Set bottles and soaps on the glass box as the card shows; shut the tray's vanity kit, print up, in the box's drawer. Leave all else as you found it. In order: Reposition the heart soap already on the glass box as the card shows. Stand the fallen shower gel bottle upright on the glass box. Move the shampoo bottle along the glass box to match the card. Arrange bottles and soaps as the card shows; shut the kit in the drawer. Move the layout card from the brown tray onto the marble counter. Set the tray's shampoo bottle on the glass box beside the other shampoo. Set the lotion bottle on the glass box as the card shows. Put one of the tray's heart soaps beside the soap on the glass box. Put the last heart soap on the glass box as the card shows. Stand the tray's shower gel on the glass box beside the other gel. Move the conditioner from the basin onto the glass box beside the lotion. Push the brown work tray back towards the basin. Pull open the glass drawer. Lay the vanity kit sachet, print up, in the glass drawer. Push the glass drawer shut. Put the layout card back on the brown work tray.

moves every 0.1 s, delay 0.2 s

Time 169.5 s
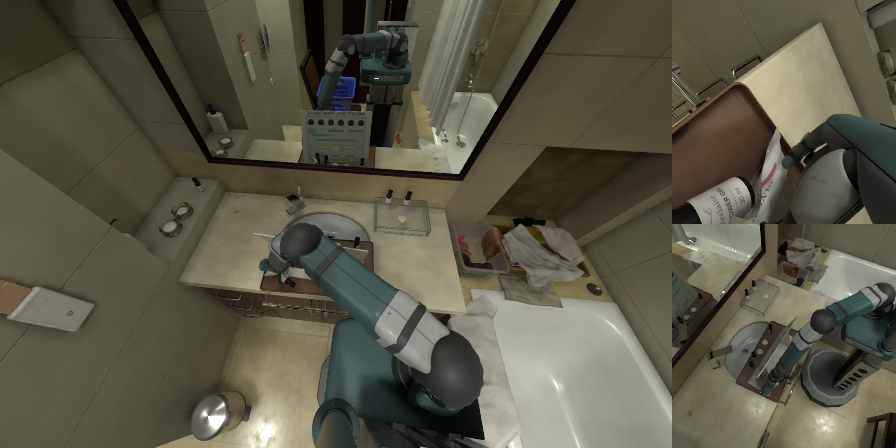C555 R430739354520593531403514519044t515506625i514587627m507543575e480607310 E508555

R507517501t501489499i513533489
Rt501488499i513534489
R506517502t502484498i514533487
R506517501497499495500t502484497i514533486
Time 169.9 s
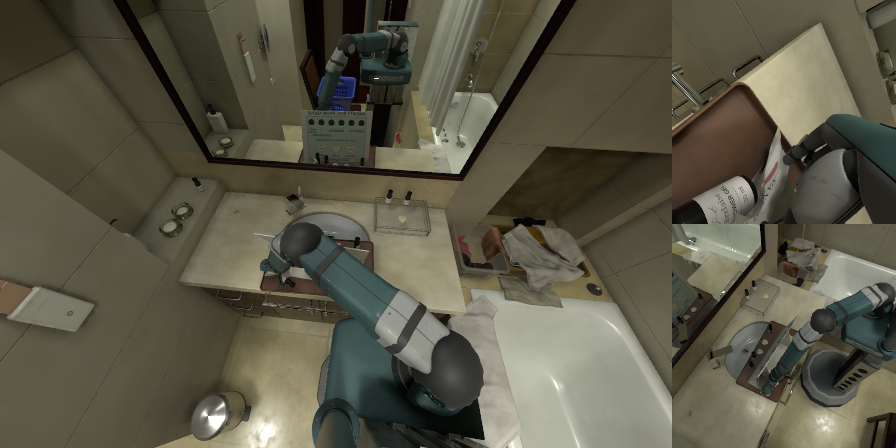C555 R431739354520593531403514519049t514504625i514593627m507543575e480607310 E508555

R507517501t502481496i515534486
Rt502479495i515534485
R506516501t502477494i515534483
R507517501t502475494i515535483
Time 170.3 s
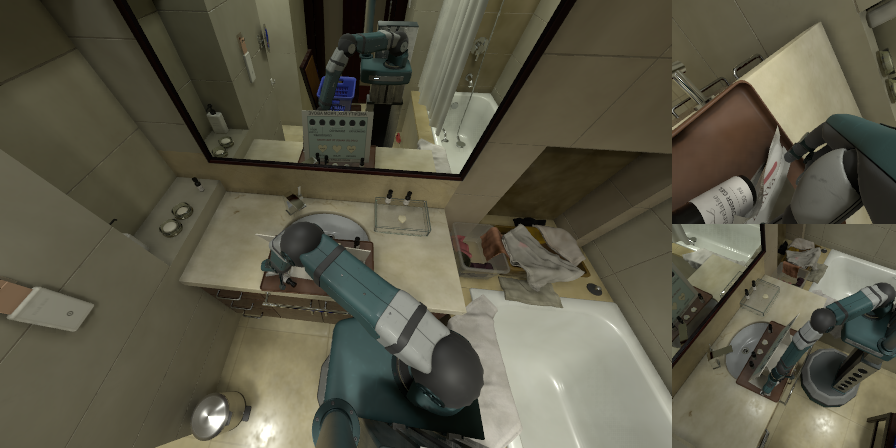C555 R432739354520593531403514519053t515502625i515597626m507543575e480606310 E508555

R507517501497499494500t502474492i516536481
R507517501i516535481
R507517500t502470489i516535481
R507517500t502470489i516535481
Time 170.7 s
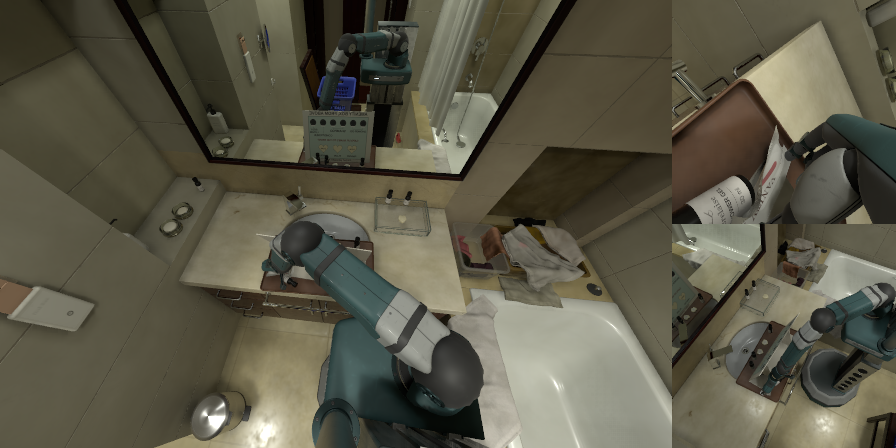C555 R433739354520593531403514520055t515501625i515599626m507543575e481606310 E508555

Rt503470489i515530481
R502513503t502497499i516519486
R501513504t499505503i515515489
R501514504t501508504i515513491
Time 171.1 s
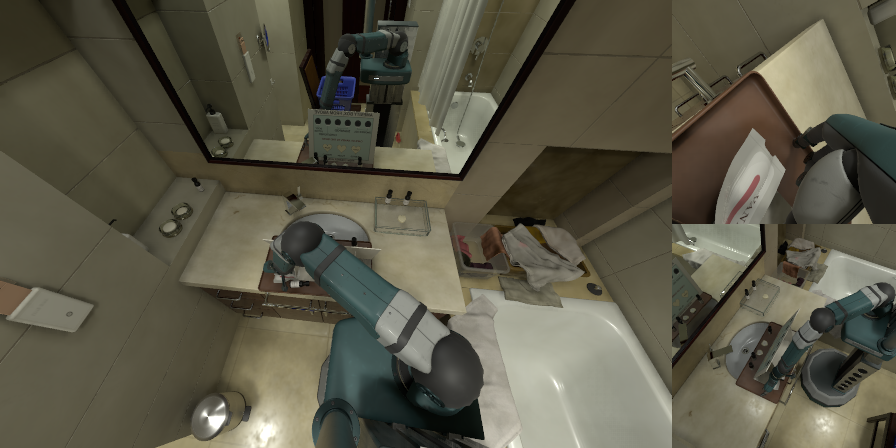C555 R434740352520593530403514520090t518475617i516617618m507543575e480607310 E508555

R500514504t498510504i515511492
R500514504t498508503i515509494
R501515505t497506502i515508495
Ri516508496
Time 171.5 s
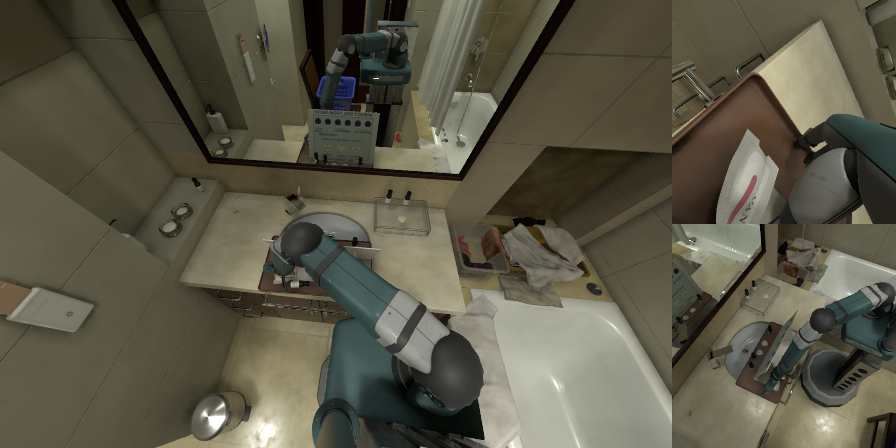C555 R433741352519593531403512521078t516485622i514615620m507543575e480607310 E508555

R504514506t499502501i516507497
Ri517506497
Ri517505498
Ri517503499
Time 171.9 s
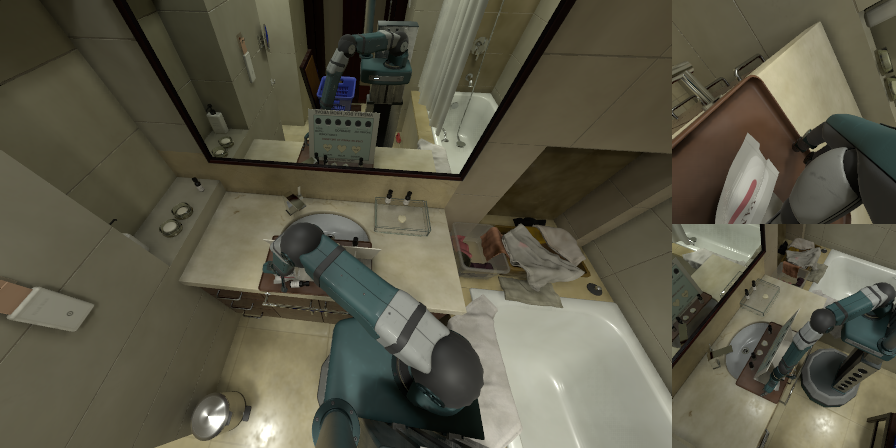C555 R433740352518593531403512521075t515488623i514613621m507543575e480607310 E508555

Ri517503499
R506508505i517502500
R506500504t500506501i510495503
R505490501i502491504
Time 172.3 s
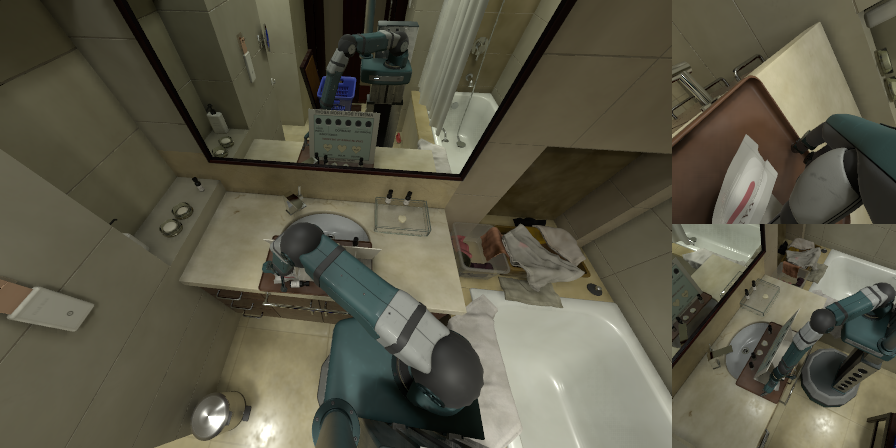C555 R433740352519593531403513521074t515488623i515612621m507543575e481607309 E508555

R503480495498497494500i498489504
R498472488499496496500t500503501
R494469481499495498500i497496501
R494475481499496499500t500502501i499497501m500500499
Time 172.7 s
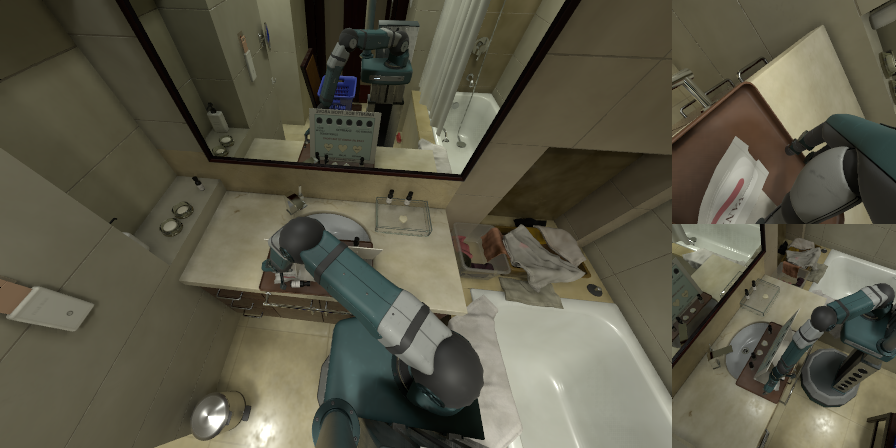C555 R434731348522593530403518516063t515494624i516602625m507543575e482598307 E508555

R495482485500497499500t500510502i499489502m500500498
R497490492t500501501i499497501m500500499
Rt500511502i500487502m500500498
R499500499500500500500t500496499i500501499m500500501
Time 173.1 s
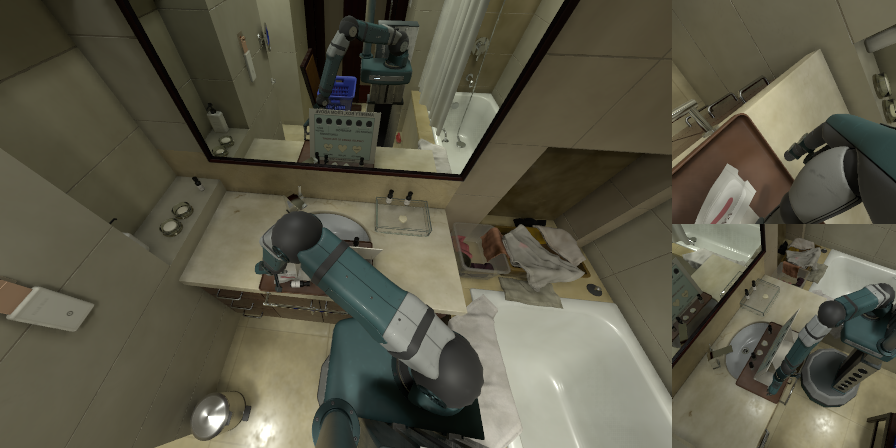C555 R433724343522593530403519512055t515499626i515596627m507543573e481590303 E508555

R499501499t500507501i500490501m500500499
Rt501517501i501484500m500500497
R501500499t500496498i500509497m500500501
R507498497498504501500t500499497i500509496
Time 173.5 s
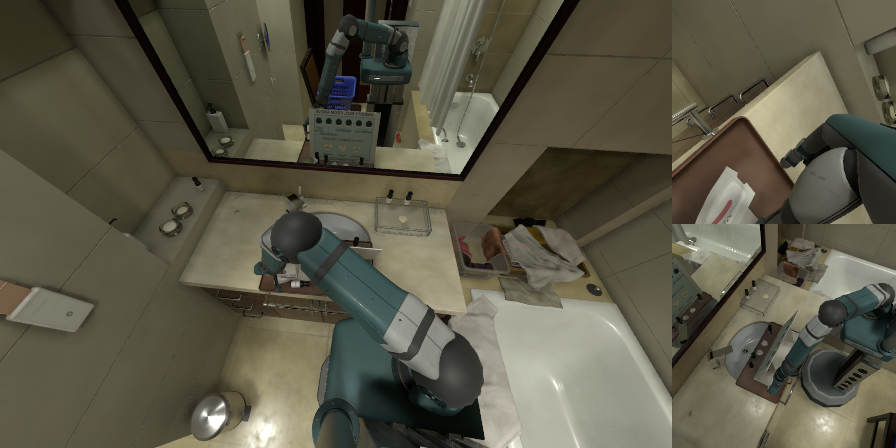C555 R432724343522593530403519512041t515506627i515581629m507544572e481590303 E508555

R515495494497508502500i499504496
R526492489495513504500t500504498i500504497
R534490487493518506500t500510500i500496499
R538489486492521507500t500513500i500488500
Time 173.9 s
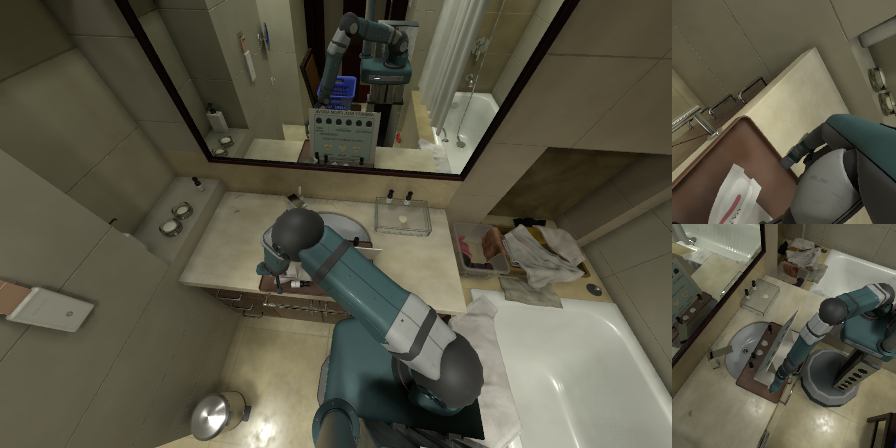C555 R440721339521595522404515525042t515507624i515586626m507543574e483586303 E508555

R537490486492522507500t500512500i500489500
R536492488491523507500t500510500i500489500
R533493490491523508500t500507500i500494500
R530495492492523508500t500509498i501486497m500500499
